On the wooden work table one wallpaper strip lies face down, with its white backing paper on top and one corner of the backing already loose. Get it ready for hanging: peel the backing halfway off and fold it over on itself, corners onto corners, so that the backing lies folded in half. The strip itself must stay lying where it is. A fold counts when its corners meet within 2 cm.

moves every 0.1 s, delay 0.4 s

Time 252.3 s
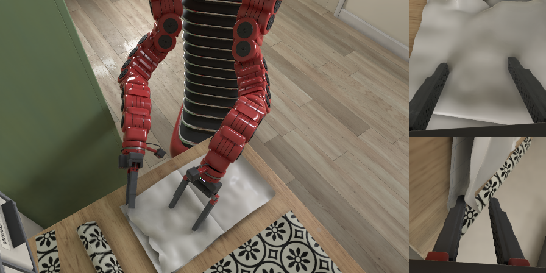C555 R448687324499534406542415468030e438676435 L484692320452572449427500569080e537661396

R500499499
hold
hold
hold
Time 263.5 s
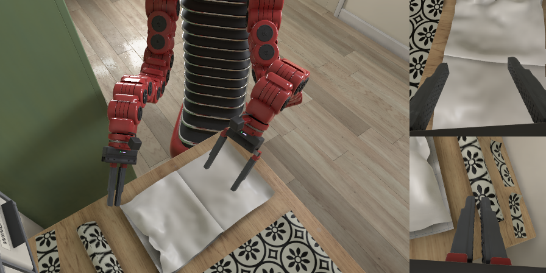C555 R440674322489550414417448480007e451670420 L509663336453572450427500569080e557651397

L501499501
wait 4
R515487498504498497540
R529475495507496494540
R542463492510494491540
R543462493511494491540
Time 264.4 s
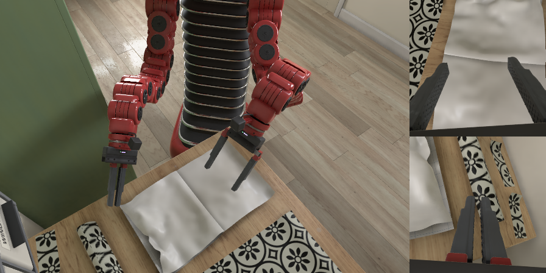C555 R440674322489550414417448480007e451670420 L509663336453572450427500569080e558651397

R533471496509496493540
R519482499505497496533
hold
hold
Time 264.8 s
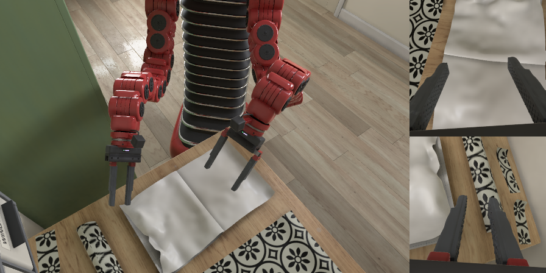C555 R447668320495555417415453474035e454663415 L509663336453572450427500569080e558651397

R500498500500500500500
hold
R500499501
hold
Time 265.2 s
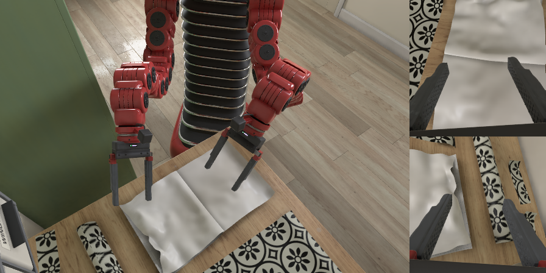C555 R456661319501561421414461468080e457653409 L509663336453572450427500569080e558651397

hold
hold
hold
R499499501
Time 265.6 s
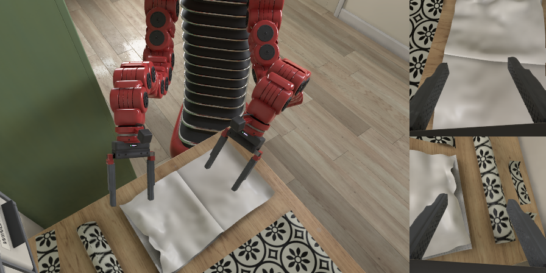C555 R456661319501562421414460468080e457653409 L509663336453572450427500569080e558651397

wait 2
R500496501 L500497501
R500490501e496492499 L500491501e499493499
R500482501e496483499 L500482501e499484499
R499473501e497475499 L500472501e499475499
R499467502e499470498 L500467501e499470498
R500468502e500470498 L500468501e499471498
R500470501e500471498 L500470501e499472499
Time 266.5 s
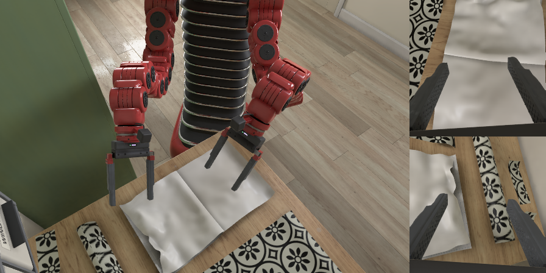C555 R456660319501561421414460468080e456651409 L509662336453572450427500569080e558649396

R500472501e499473499 L500471501e499473499
R500472501e499473499 L500471501e500473499
R500473501e500474499 L500472501e500474499
R500477501e500476500 L500476501e500477501
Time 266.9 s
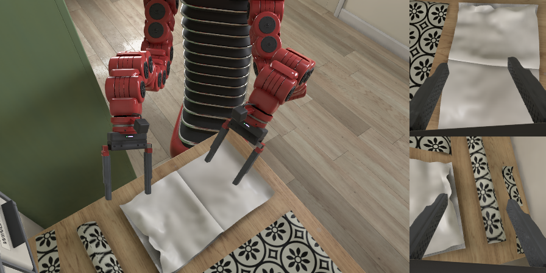C555 R455650319501561421414460468080e456641409 L509652336453572450427500569080e557639396

R500484501e500482501 L500483501e500483502
hold
hold
hold
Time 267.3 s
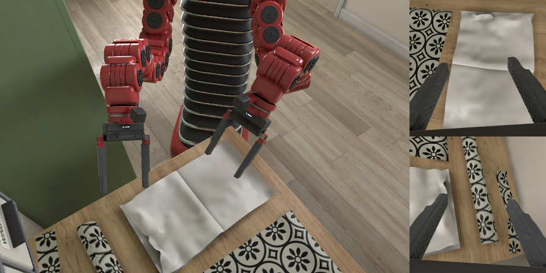C555 R455641319501561421414460468080e456633409 L509643336453572450427500569080e558630396

hold
R500497501
hold
hold
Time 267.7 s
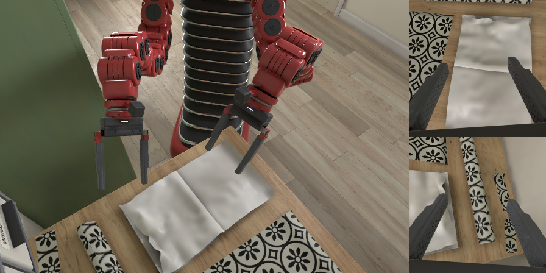C555 R455639319501562421414461468080e456631409 L509641336453572450427500569080e558628397

hold
hold
hold
hold
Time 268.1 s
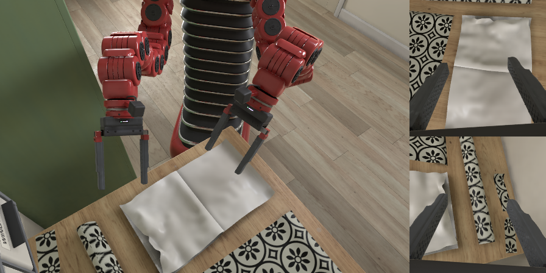C555 R455639319501562421414460468080e456630409 L509641336453572450427500569080e558628397

hold
hold
hold
hold
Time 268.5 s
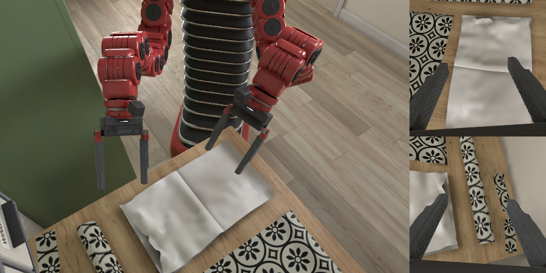C555 R455639319501562421414460468080e456630409 L509641336453572450427500569080e558628397

hold
hold
hold
hold
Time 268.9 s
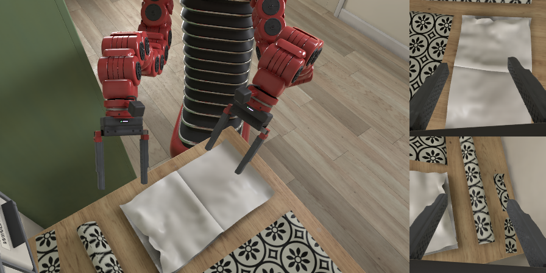C555 R455639319501562421414460468080e456630409 L509641336453572450427500569080e558628397

done
